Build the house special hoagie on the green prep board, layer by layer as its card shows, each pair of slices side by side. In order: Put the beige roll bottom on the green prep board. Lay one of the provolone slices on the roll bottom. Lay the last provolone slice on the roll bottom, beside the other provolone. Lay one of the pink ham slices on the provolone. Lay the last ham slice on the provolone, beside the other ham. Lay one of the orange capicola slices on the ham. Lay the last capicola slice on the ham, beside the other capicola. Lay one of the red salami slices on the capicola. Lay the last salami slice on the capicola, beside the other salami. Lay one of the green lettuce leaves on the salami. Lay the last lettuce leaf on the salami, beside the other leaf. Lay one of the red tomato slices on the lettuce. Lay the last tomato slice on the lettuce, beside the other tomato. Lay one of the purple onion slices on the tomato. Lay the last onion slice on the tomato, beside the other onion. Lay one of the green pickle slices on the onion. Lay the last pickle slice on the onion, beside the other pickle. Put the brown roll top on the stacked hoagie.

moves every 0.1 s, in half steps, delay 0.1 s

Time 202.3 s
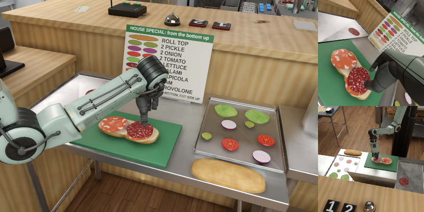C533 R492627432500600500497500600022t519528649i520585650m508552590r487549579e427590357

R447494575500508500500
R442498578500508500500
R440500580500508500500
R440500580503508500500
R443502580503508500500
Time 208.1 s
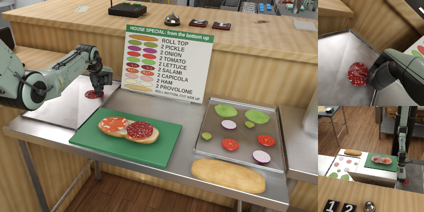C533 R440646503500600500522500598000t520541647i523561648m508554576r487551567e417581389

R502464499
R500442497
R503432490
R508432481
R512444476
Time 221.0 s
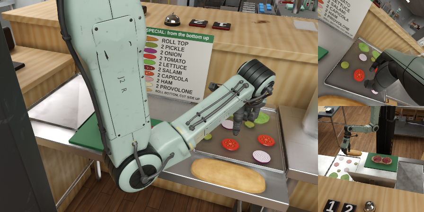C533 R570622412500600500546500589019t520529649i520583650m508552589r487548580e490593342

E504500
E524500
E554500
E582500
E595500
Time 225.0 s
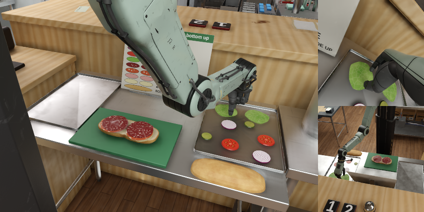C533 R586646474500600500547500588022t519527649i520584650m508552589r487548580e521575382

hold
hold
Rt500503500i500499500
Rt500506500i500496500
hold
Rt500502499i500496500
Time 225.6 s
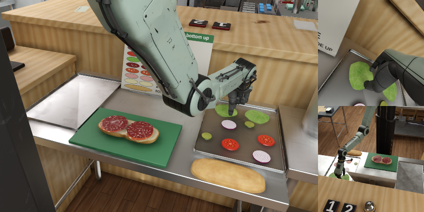C533 R586646474500600500547500588021t519527649i520583650m508552589r487548580e521575382

Ri500496500
Ri500496500
Rt500500501i501496500
Rt500499500i501496500
Ri501495500
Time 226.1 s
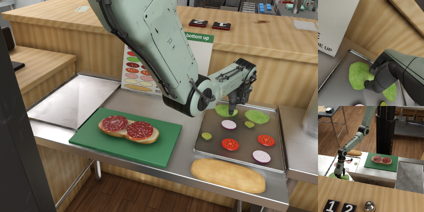C533 R586646475500600500547500588017t519528649i521578650m508552589r487548580e521575382

Rt500499500i500495500
Ri500495500
Ri500494500
Ri501493500
R498510495i501492499
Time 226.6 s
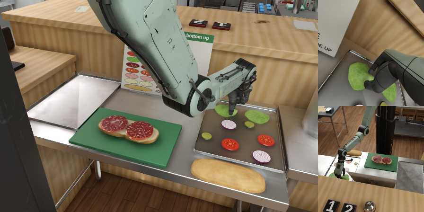C533 R586646475500600501547499588016t519528649i521574651m508552589r487548580e521575382

Ri501491499
Ri501492499
Ri501493499
Ri501493498
Ri501494498
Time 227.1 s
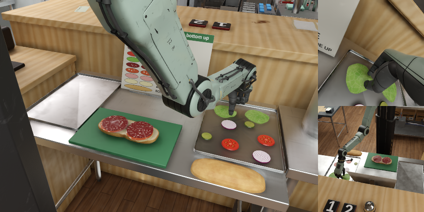C533 R586646475500600501547499588011t519528649i522565651m507552589r487548580e521575381

Rt500505499i500497499
Rt501508499i501495499m501500497r500500497
Rt501512498i501492497m501500496r500500496
Rt501511498i502491497m500500496
Rt501509499i501494498m500500496r500500496
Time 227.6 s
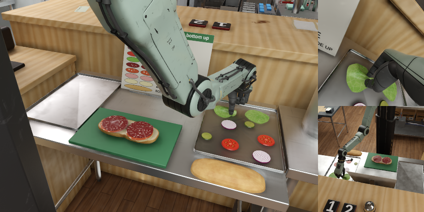C533 R586646474500600500547500588000t520535647i524555648m508552586r487548577e521575381

Rm500500496
Rt501511498i501492497m500500496r500500497
Rt501512498m500500496r500501497
R500504500m500500496r500501497
R500494500m500500497r500501497
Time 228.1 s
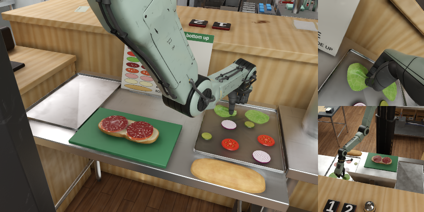C533 R586646474500600500547500588000t520536648i524555648m508552580r487549572e521575382

R500478500t501512497m500501498r500501497
R498452501m500501498
R495434498m500502498r500502499
R484432494m500501499r500502499
R474438492
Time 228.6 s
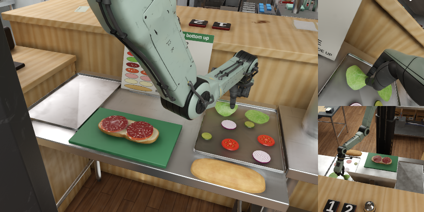C533 R585635474500600500547500588000t519537648i523556648m508554576r487551568e519577379

R475454494
R480472494
R488486497
hold
hold
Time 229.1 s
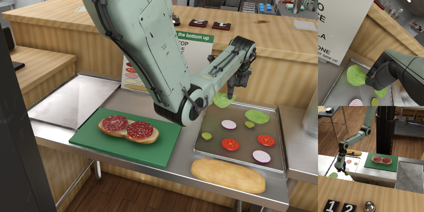C533 R580626472500600500547500588000t519537648i523556648m508554576r487552567e516579378

R500500500
R497500499
R484498494
R466500489
R440500479
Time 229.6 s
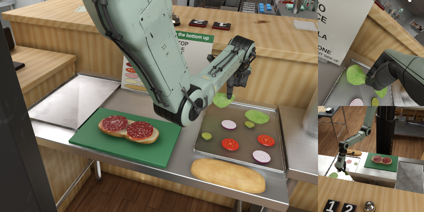C533 R579626472500600500547500588000t519537648i523556648m508554576r487552567e515580377

R417498472
R404498467
R400498464
R400498462
R399498465
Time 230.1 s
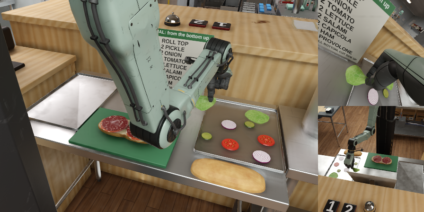C533 R554625463501600500547499588000t519537648i523556648m508554576r487552567e498589362

R399500465
R399500465
R398500463
R396498464
R397498465
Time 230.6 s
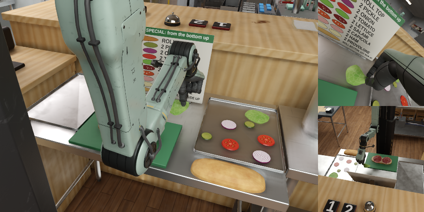C533 R529625454501600500547499588000t519537648i523556648m508554576r487552567e487593349

R399498465
R399500465
R398500463
R398500463
R397502465
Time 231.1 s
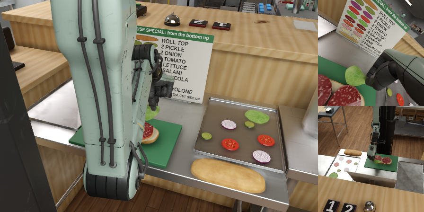C533 R501624444501600500547499588000t519537648i523556648m508554576r487552567e482593333

R397502465
R402506467
R427524474
R453542484
R477546493
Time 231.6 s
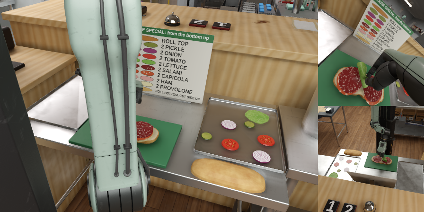C533 R475626435501600500547499588000t519537648i523556648m508554576r487552567e486593326

R493540499
R500524500
hold
hold
hold
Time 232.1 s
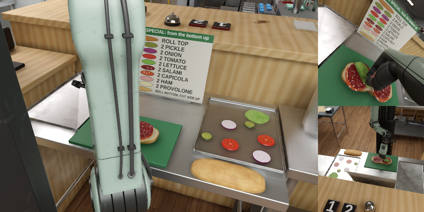C533 R472634434500600500547500588000t519537648i523556648m508554576r487552567e487592324

Rt501510498i501492497m500500501
Rt501504499i500504501m500499505r500498504
Rt500496500i497521503m500500508r500499507
Rt500493500i496525502m500499511r500497510
Rt500492501i497522500m500499509r500499507
Ri499510499m500499505r500499505
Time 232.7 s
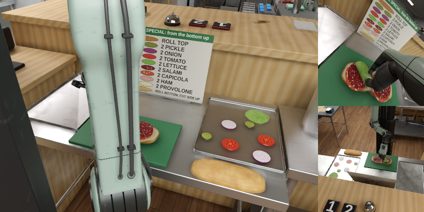C533 R472634434500600500547500588015t519531649i520579651m508553588r487549577e487592324

Rt500498500
Rr500499501
hold
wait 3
R500488500
R502472499
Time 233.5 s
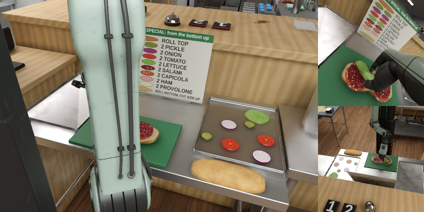C533 R472634434500600500547500588018t519530649i520582650m508552589r487548579e487592324

R514462496
R525460493
R528468490
R523476492
R514488496
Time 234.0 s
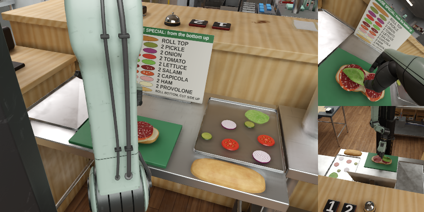C533 R477625433500600500547500588018t519530649i520582650m508552589r487548579e486592323

hold
hold
hold
hold
hold
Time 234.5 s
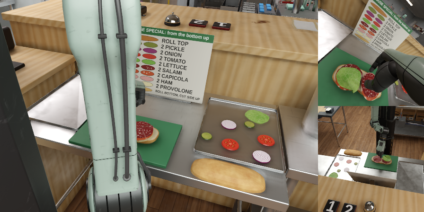C533 R478624432500600500547500588018t519530649i520582650m508552589r487548579e486592323

hold
hold
hold
hold
hold
R515500504t500498500i499502500
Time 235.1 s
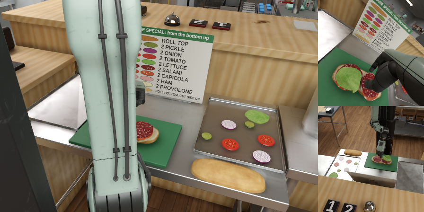C533 R478624432500600500547500588018t519530649i520582650m508552589r487548579e486592323

R535498509
R560498512
R581498519500502500500i500501500
R593498522
R598498522
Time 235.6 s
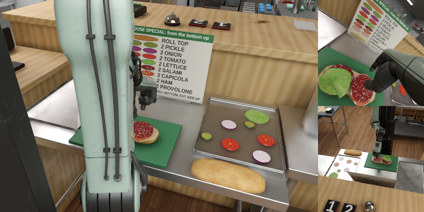C533 R491624435499600500547501588021t519528649i520584650m508552589r487548579e483593325

R600500523501502497500
R599502521501504497500
R599502521
R600504523
R600506523501502497500
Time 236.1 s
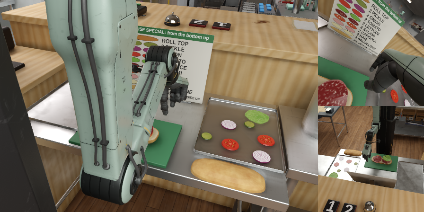C533 R521624442499600500548500587021t519528649i520584650m508552589r487548579e483593338

R598508522501504497500
R598510522
R598510522499502498500
R598510524
R598512524502502499500
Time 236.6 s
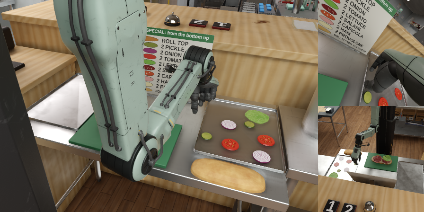C533 R545626447499600500550501587021t519528649i520584650m508552589r487548579e490592349

R598512522502504499500
R598512522
R598510524499502498500
R598512524
R597512525501502497500
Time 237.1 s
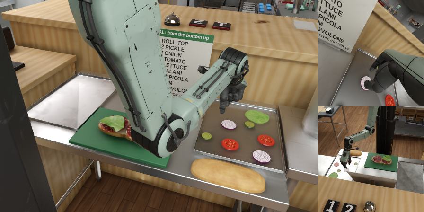C533 R576630454499600499552501586021t519528649i520584650m508552589r487548579e509586365

R598512522
R598510522501502497500
R596510523501504497500
R589510523
R580510521
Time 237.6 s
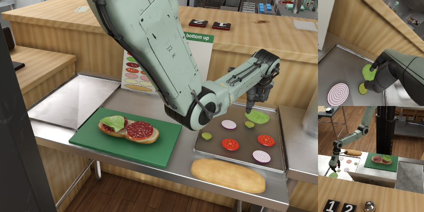C533 R600633459499600499553501585021t519528649i520584650m508552589r487548579e524577374

R562508516
R544504511502502499500
R523502507
hold
hold
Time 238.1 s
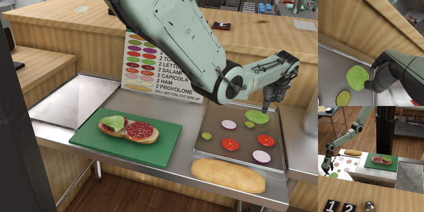C533 R616635463499600500554500584021t519528649i520584650m508552589r487548579e538565382

hold
hold
R503512501
R507526501
R509542500
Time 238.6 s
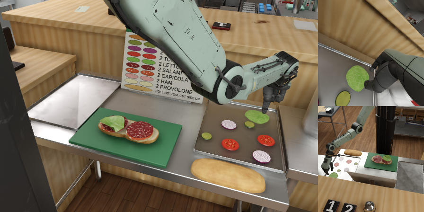C533 R616637463500600500554500584021t519528649i520584650m508552589r487548579e538564382

R510548502
R506542499
R502528499
R499516498
hold
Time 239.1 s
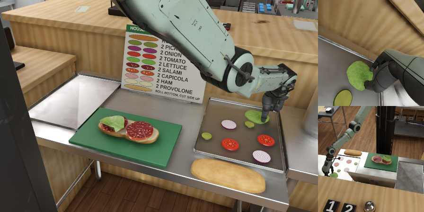C533 R618646464500600500554500584021t519528649i520583650m508552589r487548579e543559385

hold
hold
Rt500503500i500497500
Rt500505500i500495500
hold
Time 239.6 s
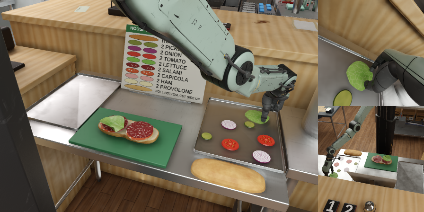C533 R618646464500600501554499584021t519528649i520583650m508552589r487548579e543558385

Rt500505500i500494500
Ri501494500
R497510497t500504500i501494500
Rt500504500i501493500
Rt500504500i501492499
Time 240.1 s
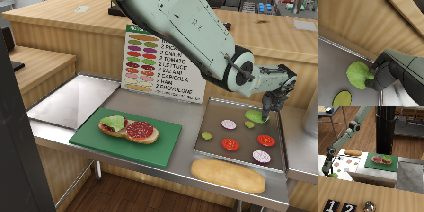C533 R618646464500600501554499584011t519534649i521578651m508552589r487548579e543559385

Rt500504500i501491499
Rt500504500i501492499
Rt500505500i501494500
Rt500505500i500495500
Rt500506500i500494500
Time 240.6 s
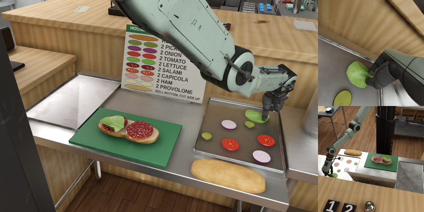C533 R618646464500600501554499584002t519539649i522569650m508552589r487548579e543559385

Rt500505500i501493499
Rt500506500i501493499
Rt500506499i501494498
Rt501504499i501495499
Rt501510497i502490497m500500498r500500498
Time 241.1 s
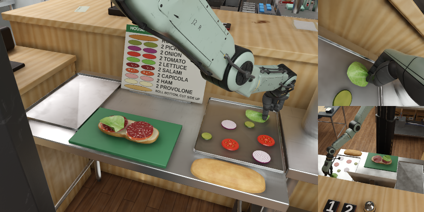C533 R618646464500600501554499584000t519544650i522563651m508552589r487548579e543558385

Rt501515495i502486495m500500496r500500496
Ri502485494
Rm500500496r500500496
Ri503485495m500500496r500500497
Rm500500496r500500497
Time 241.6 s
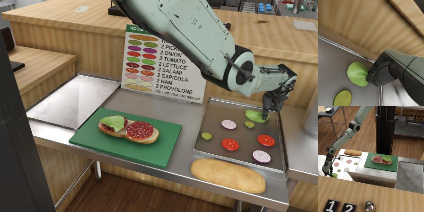C533 R618646464500600501554500584000t519546649i522564651m508552585r487548575e543558385

Rm500500496r500501497
Rm500500496r500501497
R497502497m500500496r500501497
R497490497m500501497r500501497
R497466499
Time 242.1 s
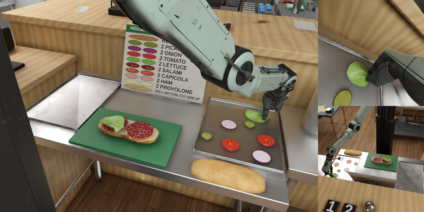C533 R618646463500600500554500584000t520545649i523563651m508552578r487549570e543559385

R498442501m500501499r500502499
R490432498m500501499
R478432495
R473446493
R474464492
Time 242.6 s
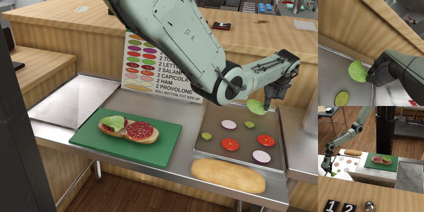C533 R615630463500600501554499584000t520545649i524563651m508554576r487552568e535568380

R482480495
R493492499
hold
hold
hold
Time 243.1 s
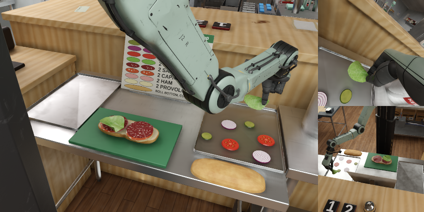C533 R612626462500600500554500584000t520545649i524563651m508554576r487552568e533570379

R482498495
R459496488
R434494479500502500500
R415492472500504500500
R403492469498504501500
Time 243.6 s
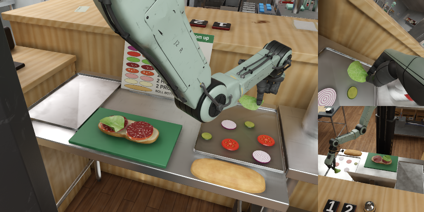C533 R604625459500600501555499584000t520545649i524563651m508554576r487552568e526576375

R399492466
R398492467498502501500
R398492467499504503500
R398492467499504503500
R398492467
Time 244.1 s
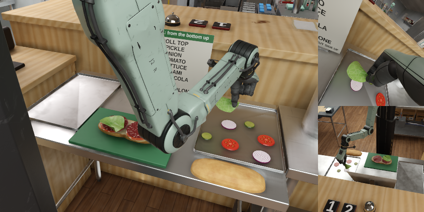C533 R573622449500600501558499581000t520545649i524563651m508554576r487552568e502589359

R398492467498502501500
R398492467498504501500
R398492467499504503500
R398492467
R398494469499502503500
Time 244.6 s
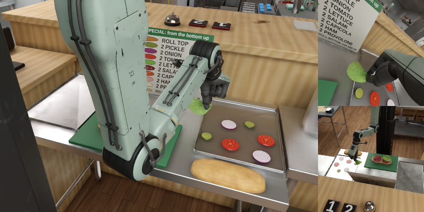C533 R548620441501600500560499580000t520545649i524563651m508554576r487552568e489593346

R397494470499504503500
R395496471
R395498472498502501500
R401498474498502501500
R403500475499502503500
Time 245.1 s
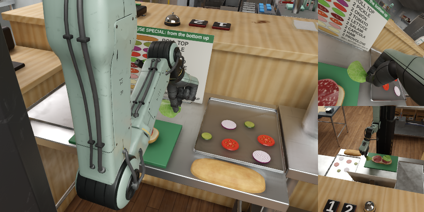C533 R519618432501600500563499578000t520545649i524563651m508554576r487552568e480593330

R407502478499502503500
R410502479499502503500
R428512482499502503500
R460534485
R487548491
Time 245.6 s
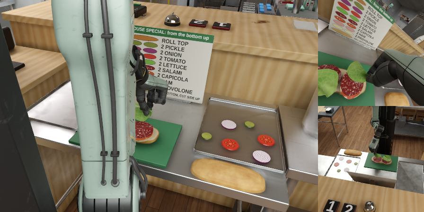C533 R496619426501600500565499576000t520545649i524563651m508554576r487552568e484592320

R501550493
R505546496501500502500
R505540496
R505528496
R503514497
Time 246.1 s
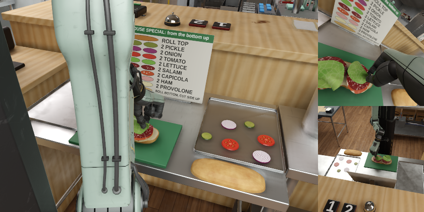C533 R495631424500600500565500576000t520545649i524563651m508554576r487552568e484591314

hold
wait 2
Rt501512496i501488496m500500501
Rt501501498i499501499m500499506r500498505
Rt500489499i497517501m500501509r500497509
Rt500486500i496521501m500499511r499500508
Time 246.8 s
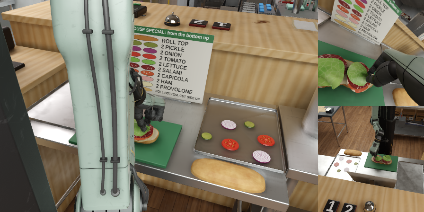C533 R495633424500600500565500576000t519544649i523562650m508554578r487551569e484590313

Rt500487500i497521499m500499508r500499507
Rt500494500i499508498
Ri500501499
hold
hold
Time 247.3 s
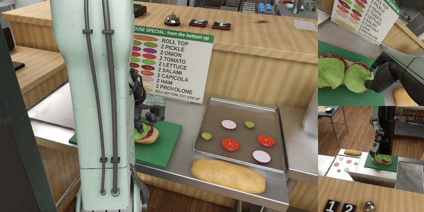C533 R495633424500600500565500576019t520529648i520583650m508553589r487548580e484590313

hold
Rt500499500i500502500
Rt500490502i499512502
Rt500475503i499526502
Rt500469500i500534498
Rt500470496i501526496
Rt500481496i501515496
Rt500490498
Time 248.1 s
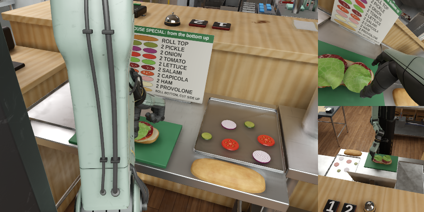C533 R495633424500600500565500576075t519493649i520622649m508553589r487548580e484590313

hold
hold
hold
R512488503500502500500t500508501i499490502
R528478505500506500500t500511501i499486502
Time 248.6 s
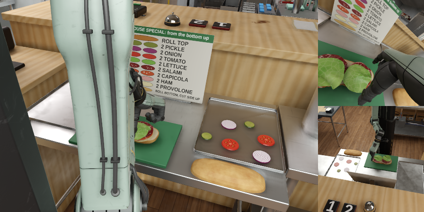C533 R495633424500600500565500576082t519487648i520625648m508553589r487548580e484591314

R559482509500512500500t500512501i500486502
R587492513500518500500t500511500i500489500
R602498513499524498500t500511500i500489499
R609498513499526498500t500510499i500490493
R609502508499524498500t500509494i500494494
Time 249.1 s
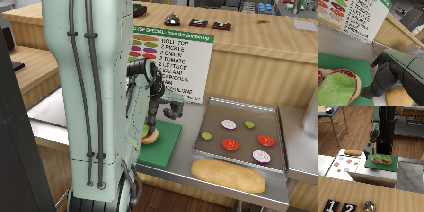C533 R516630427499600500576501565051t520507649i519602649m508553589r487548580e479592323

R609504504501526497500t500509491i500496492
R609508499501528497500t500502496i501497494
R609512493499528498500t500500498
R608516487498528496500t500501498i500500501
R606520483500528496500t500506497i500497501m500500499r500500499
